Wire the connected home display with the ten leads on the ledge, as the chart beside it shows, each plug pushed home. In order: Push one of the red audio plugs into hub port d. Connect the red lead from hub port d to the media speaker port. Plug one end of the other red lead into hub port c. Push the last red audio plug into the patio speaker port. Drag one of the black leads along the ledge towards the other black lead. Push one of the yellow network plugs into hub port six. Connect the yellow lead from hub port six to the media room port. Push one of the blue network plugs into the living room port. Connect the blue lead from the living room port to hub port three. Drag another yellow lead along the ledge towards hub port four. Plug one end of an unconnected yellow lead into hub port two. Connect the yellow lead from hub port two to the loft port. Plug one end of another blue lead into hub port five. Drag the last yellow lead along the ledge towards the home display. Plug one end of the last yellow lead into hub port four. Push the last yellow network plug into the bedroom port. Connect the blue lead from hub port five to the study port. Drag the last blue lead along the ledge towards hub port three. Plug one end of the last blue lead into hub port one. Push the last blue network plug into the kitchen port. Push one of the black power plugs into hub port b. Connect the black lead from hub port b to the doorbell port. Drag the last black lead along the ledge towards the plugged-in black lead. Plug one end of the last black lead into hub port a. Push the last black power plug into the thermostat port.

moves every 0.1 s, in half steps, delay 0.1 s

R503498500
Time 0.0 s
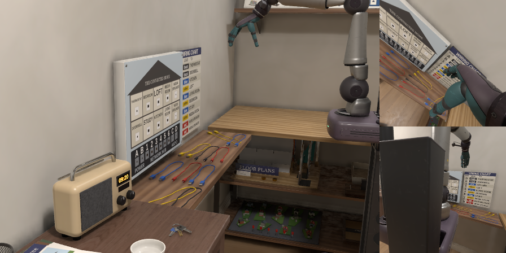C514 R561525746500600500403500525096t515488623i521606624m504606625r487607622l472604602e668481705

R503500503
R502508511503504500500
R503520530506510500500
R503536551511516501500
R504550574516522499500
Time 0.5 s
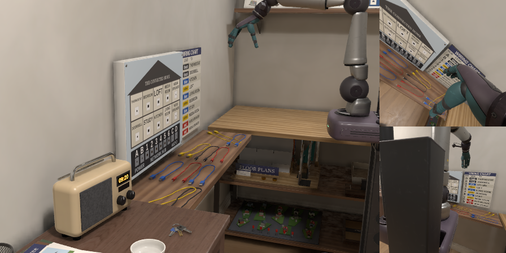C514 R561529752500600504405499531096t515488623i521606624m504606625r487607622l472604602e667481705

R506564594521526500500
R512576610525530501500
R520586622531530502500
R528594625535526503500
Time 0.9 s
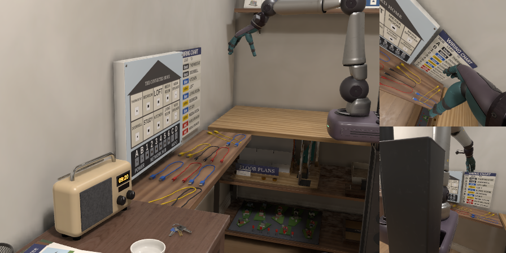C514 R562540768502599516411495544096t515488623i521606624m504606625r487607622l472604602e664481706

R535600624537520505500
R540604614537512505500e474504515
R544610597534504505500e472506520
R544618573528494507500e466508522
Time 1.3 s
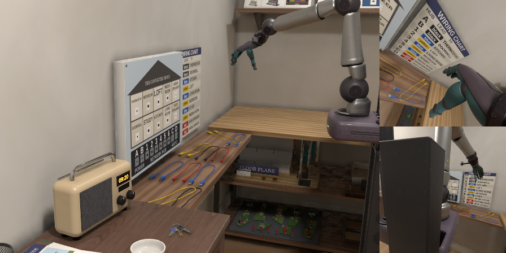C514 R568557788502593536415483550096t515488623i521606624m504606625r487607622l472604602e659482708

R540630550519484507500e453512523
R534640526508478506500e439516528
R534650505497474505500e427522533
R540654478484470506500e421528535
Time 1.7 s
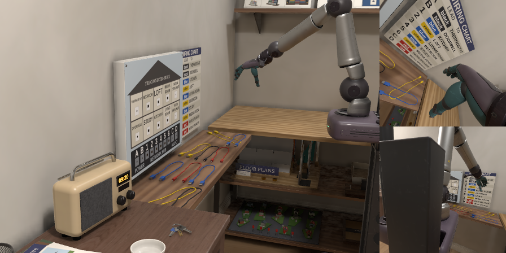C514 R574579795495590543411477540096t515488623i521606624m504606625r487607622l472604602e650484713

R549656453471468504500e421532535
R562650429462468502500e426536537
R571640408453470499500e428538537
R580624394446474497500e436540536
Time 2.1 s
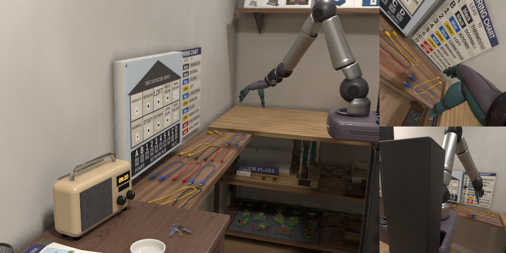C514 R582605784487596523405481527096t515488623i521606624m504606625r487607622l472604602e637490719

R586606386442478495500e440540535
R587584385441482494500e447538531
R584564387444486494500e453536528
R576544395447490494500e460532525
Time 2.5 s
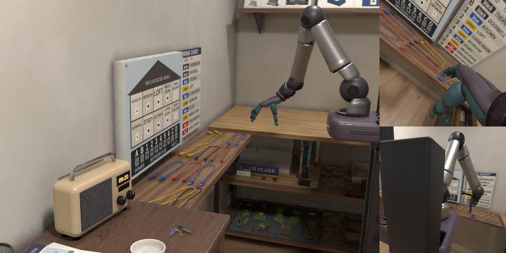C514 R596621763489599490402491520096t515488623i521606624m504606625r487607622l472604602e628497724

R565530410452494494500e466530522
R552518427461496495500e475524517
R538510447470498497500e482518513
R526504466480498496500e488512508
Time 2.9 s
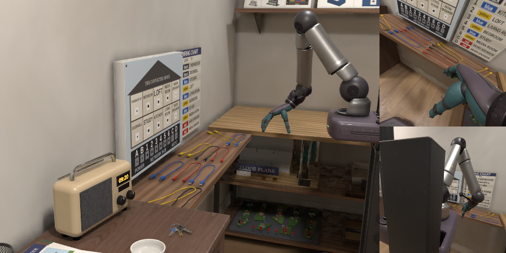C514 R605625749492594466402498518096t515488623i521606624m504606625r487607622l472604602e623501727

R515500484
R507500493
hold
hold
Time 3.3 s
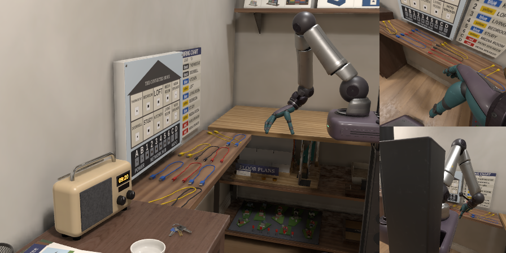C514 R607626746493592462402500518096t515488623i521606624m504606625r487607622l472604602e622502728

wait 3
R503498500
hold
hold
R503498500 B502501500
B508506499
B517513497
B527520495
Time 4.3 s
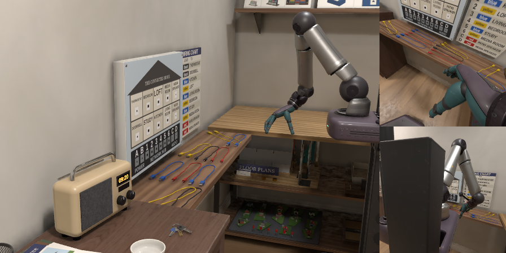C514 R606625746493592462402500518096t515488623i521606624m504606625r487607622l472604602e619501727

R497500497500500500500 B536526493
B544531492
R499500499 B549535491
B553538491
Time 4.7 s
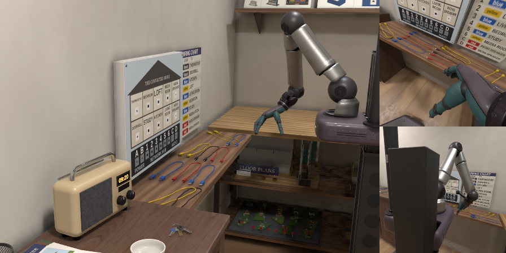C514 R585625739492592462402500520096t515488623i521606624m504606625r487607622l472604602e600501721

B555539490
B555539490
B553538490
B549536491
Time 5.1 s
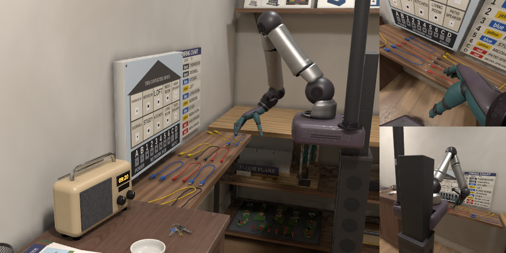C514 R563626733491592462403500523096t515488623i521606624m504606625r487607622l472604602e574501713

B544532492
B537527493
B529521495
B519514497
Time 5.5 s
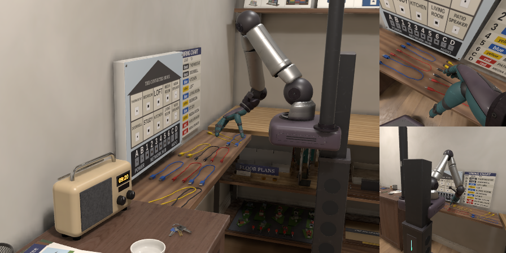C514 R543626728491592462403500525096t515488623i521606624m504606625r487607622l472604602e556501708

B509507498
hold
hold
hold
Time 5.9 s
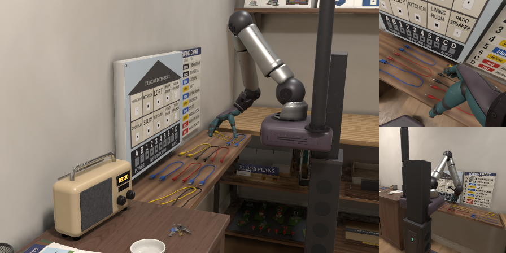C514 R540625727490592462403500526096t515488623i521606624m504606625r487607622l472604602e553501708

hold
hold
hold
hold
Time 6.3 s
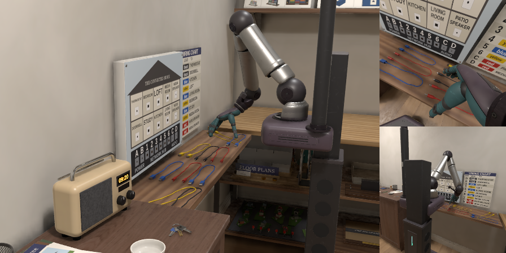C514 R539625727490592462403500526096t515488623i521606624m504606625r487607622l472604602e553501708

R503498500
R501490499e500490500
R501476499e500476500
R501458499e501460499
R503442500e506446495
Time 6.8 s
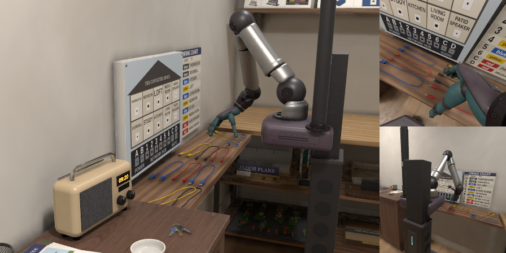C514 R539622727490592462403500526096t515488623i521606624m504606625r487607622l472604602e553498708

R503436500e507438493
R503436500e507438493
R501442499e503442497
R503446500e500446500
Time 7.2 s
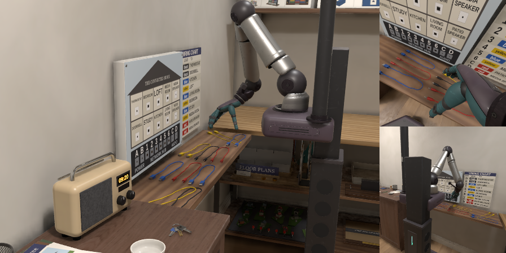C514 R539613727490592462403500526096t515488623i521606624m504606625r487607622l472604602e554488706

R503446500e499448501
R503446500e499448501
R501444499e500446500
R501446499e500446500
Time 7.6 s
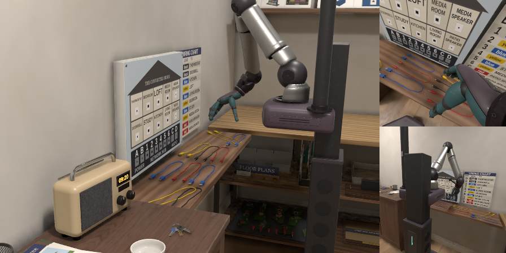C514 R539604727490592462403500526096t515488623i521606624m504606625r487607622l472604602e554479706

R501446499e500448500
R503452500e496452504
R503462500e488460511
R503478500
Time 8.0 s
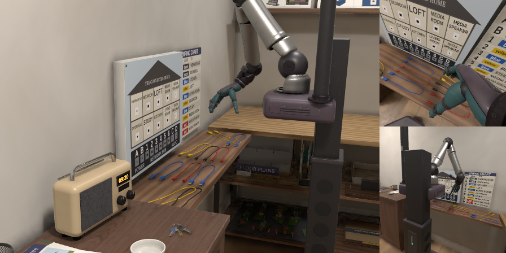C514 R539595727490592462403500526096t515488623i521606624m504606625r487607622l472604602e554471707

hold
hold
hold
hold
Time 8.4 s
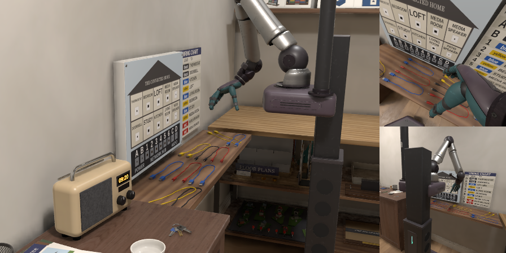C514 R539594727490592462403500526096t515488623i521606624m504606625r487607622l472604602e553470708

Ri499500500m500495500r500499500
Ri497500500m500471496r500482501l500495503
Ri495500500m501447477r501452490l503467506
Rm502448460r502438461l507440489
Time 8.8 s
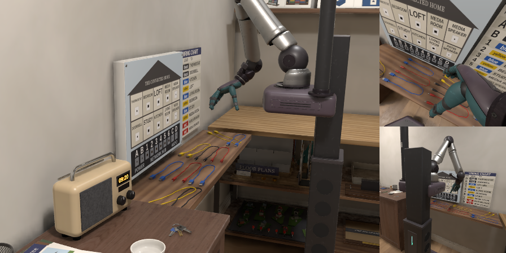C514 R539594727490592462403500526093t515488623i519606624m504587624r488595623l472601604e553469708

Ri497500500m502469456r502456449l507443460
Rm501489472l502471455
Rr501498481
Rm500499496l500501489
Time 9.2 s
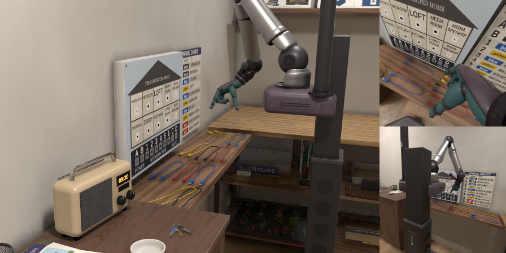C514 R539593727490592462403500526072t515488623i515605624m506544577r490540572l478538567e553469708

Rt500504501i500492501r500500495l501500495
R503506500t500512501i500484500r500500498l501500497
R503518500t500513501i500485497
R503534503t500512498i500486488
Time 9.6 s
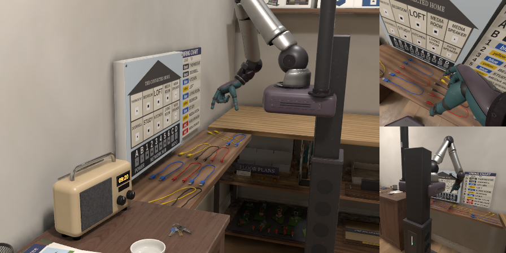C514 R539595727490592462403500526053t515498624i515590624m506543574r490540566l479539560e552470709

R503548503t500510493i501487484
R502564506t500512485i501489487
R502580506t500511485i501490494
R504596507t501511489i501491499
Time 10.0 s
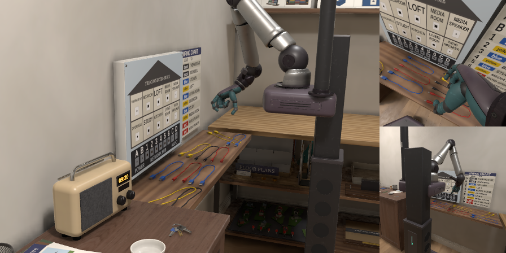C514 R539603728490592462403500525033t516512614i516576608m506543574r490540566l479539560e546479716

R505606509t501512495i500495500
R505614509t501510498i500495500
R505614509t500503500i500497500e465620560
R504608504t500499500e472614549
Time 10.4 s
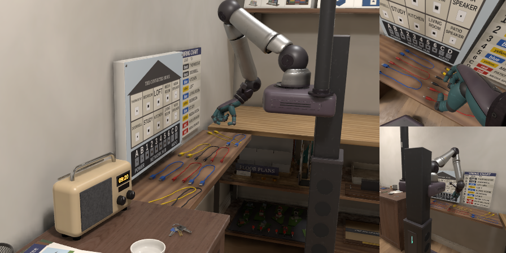C514 R540623730490592462403500525015t517525606i517567608m506543574r490540566l479539560e540498728

R503598500t500501500e478602538
R500582494t501503500e488584529
R499568490t500500499i500498499e489568518
R499550487t500503499i501495498m500500499r500500498l500500499
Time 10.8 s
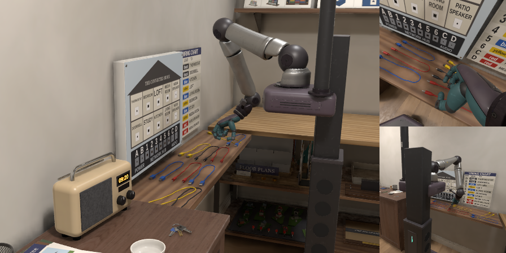C514 R540638729490592462403500525014t517526606i517566608m506543574r490540566l479539560e537513734

R498536486t500501499i500499499m500501500r500500499l501500500
R499522490t501505499i501497499m500500499r500500499l500500499
Rt500501501i499503501m500500501r500500501l500500501
Rt500500501m500500501
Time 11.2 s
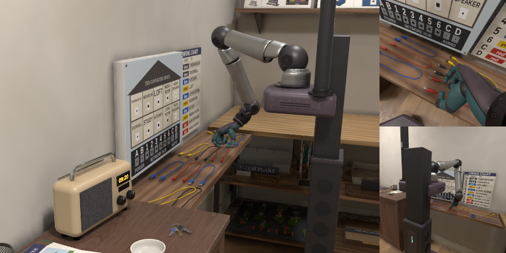C514 R539643728490592462403500526010t517529605i518564607m506543573r490540565l479539559e536518734

hold
hold
R501510486
R500524476
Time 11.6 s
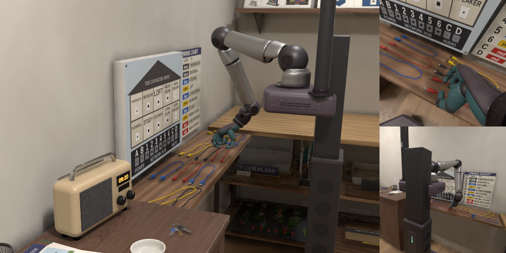C514 R539644727490592462403500526012t517528606i517567608m506543574r490540566l479539560e536518734

R498542467500498500500
R496554469
R497554476
R499546484
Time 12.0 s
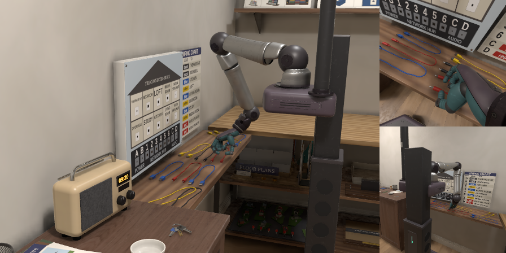C514 R538652722491592462403500525012t517528606i517567608m506543574r490540566l479539560e534526734

R499532493
R500522497
R501514499
R503510500
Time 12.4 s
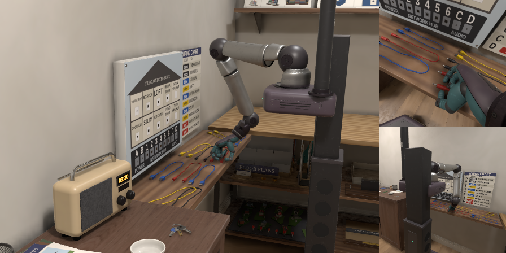C514 R538656721491592462403500525012t517528606i517567608m506543574r490540566l479539560e534531735

hold
hold
hold
Rt500505500i500495500
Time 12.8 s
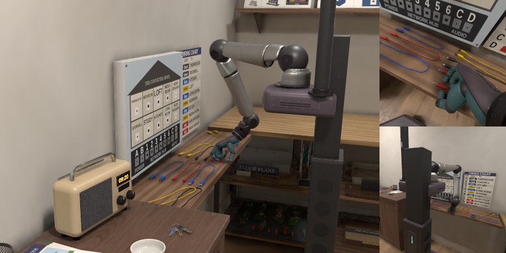C514 R538657722491592462403500525012t517528606i517566608m506543574r490540566l479539560e534532735

Ri501495500
Ri501495500
R501502499i501495500
Ri500495500
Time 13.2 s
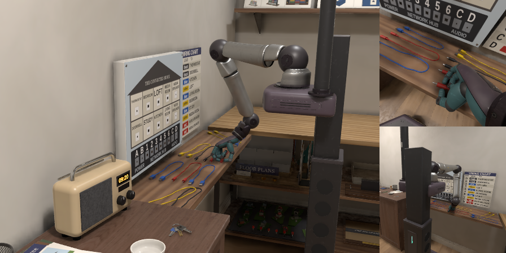C514 R538657722491592462403500525005t518533606i518561608m506543574r490540566l479539560e534532735

Rt500501500i500495500
Rt500503500i500495500
R501500499t500499500i500499500
Rt500502499i500498499m500500499r500500499l500500499
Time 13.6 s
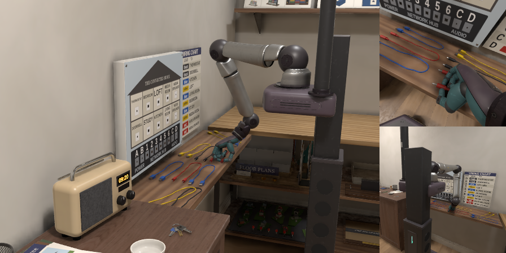C514 R538657722490592462403500525002t518533606i518557608m506543574r490540566l479539560e534532735

Rt500504497i501496497m500500497r500500497l501500497
Rt501506497i501495497
Rt500503499i500497498m500500497r500500497l501500497
Rt500501500i500497499m500500497r500500497l500500498
